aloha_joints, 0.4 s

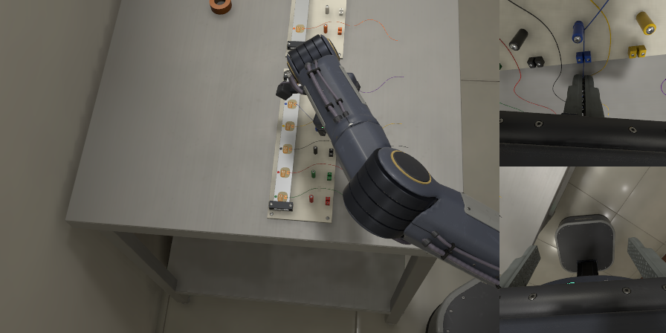R joints -41 32 -9 80 -12 80 36, 445 -11 1065, 0 0 -100, 0 -100 0, 110. L joints 28 52 32 68 -33 82 -131, 529 282 865, -25 -22 -94, 66 -76 0, 1. Torso joints 482. Camera 98 609 1898, 41 -11 -90, -48 -87 -12
[0.486, 0.912, 0.554, 1.182, -0.573, 1.432, -2.284, 0.01, -0.714, 0.550, -0.162, 1.396, -0.213, 1.397, 0.625, 1.00, 0.482]

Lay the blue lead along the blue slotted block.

[0.450, 0.942, 0.581, 1.164, -0.759, 1.553, -2.803, 0.08, -0.714, 0.550, -0.162, 1.396, -0.213, 1.397, 0.625, 1.00, 0.482]
